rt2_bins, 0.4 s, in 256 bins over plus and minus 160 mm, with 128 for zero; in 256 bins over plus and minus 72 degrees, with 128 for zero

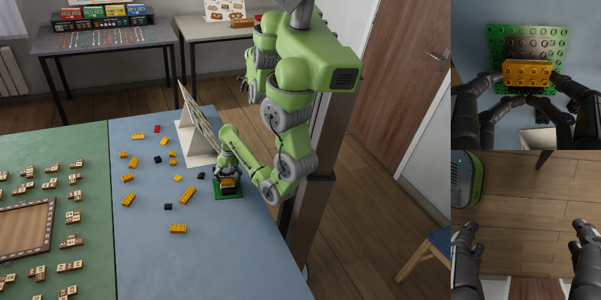R 87 -646 121, 0 0 -100, 38 -93 0, 126, tips 18 -74 147, 18 74 147, -18 74 147, -18 -74 147. L 234 -35 51, 0 0 -100, 99 12 0, 57, tips 19 37 146, 18 -36 146, -18 -6 139, -18 7 140. Base. Camera 283 972 1074, -3 -76 -65, -100 2 2

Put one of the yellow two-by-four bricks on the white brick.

0 128 128 128 128 128 128 0 128 128 128 128 128 128 128 128 128 128 128 128 128 128 125 128 128 128 170 128 128 128 128 128 128 128 128 128 128 128 128 128 128 128
